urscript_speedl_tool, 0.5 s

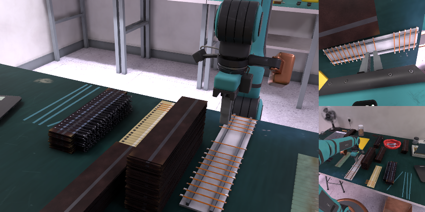R 161 372 654, 0 100 1, 43 -1 90, 10. Camera 470, 1 47 88, 100 -1 0

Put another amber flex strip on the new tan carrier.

speedl(in_tool([-0.027, -0.040, 0.113, 0.00, 0.00, 0.00]), a=5)
rq_move(232)
